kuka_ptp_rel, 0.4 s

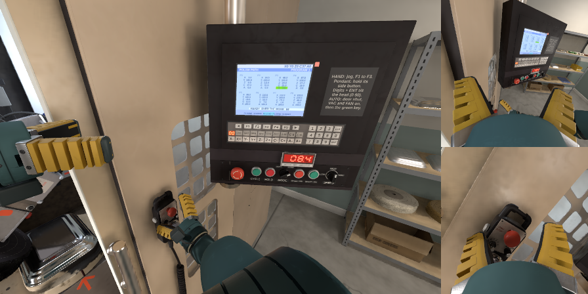R joints -78 55 -24 114 160 74 -26, 319 391 1231, 16 97 18, 66 -24 71, 74. L joints 51 -58 -16 122 61 71 98, 173 351 1520, 100 -5 -7, -5 -100 1, 87. Torso joints 186. Head 35 25. Camera 84 53 1617, 74 52 -42, 58 -82 0

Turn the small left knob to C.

R: PTP_REL {A1 3.74, A2 -1.40, A3 4.21, A4 -0.30, A5 0.05, A6 -5.20, A7 11.28}
R: GRIP(70.1)
L: PTP_REL {A1 -0.02, A2 0.02, A3 0.00, A4 0.10, A5 0.02, A6 -0.07, A7 -0.09}
